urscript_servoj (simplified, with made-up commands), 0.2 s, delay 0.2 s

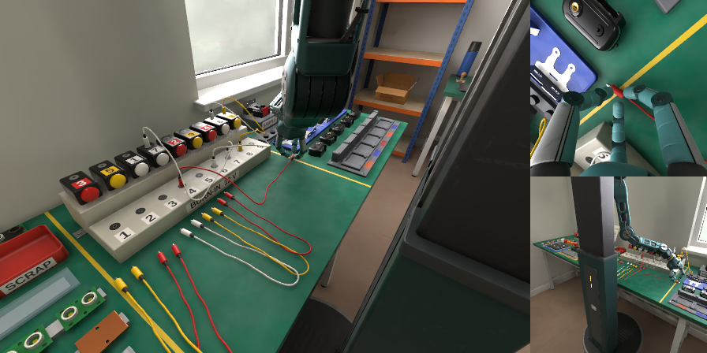R joints 49 2 70 -47 -28 -122, 304 -341 28, 7 -25 -96, -27 93 -26, 19, tips 0 -18 152, 15 9 152, -15 9 152. Torso joints 830. Base. Camera -50 304 442, 48 -66 -58, -80 -60 2
servoj([0.8562, 0.0401, 1.2246, -0.8230, -0.4896, -2.1261])
rq_move(223)
set_thumb([0.000, -0.018, 0.152])
set_index([0.015, 0.009, 0.152])
set_middle([-0.015, 0.009, 0.152])
set_torso([0.830])
set_base([0.000, 0.000, 0.0000])

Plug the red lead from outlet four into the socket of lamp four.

servoj([0.8568, 0.0630, 1.1426, -0.9496, -0.4446, -1.9899])
rq_move(222)
set_index([0.016, 0.009, 0.152])
set_middle([-0.015, 0.009, 0.153])
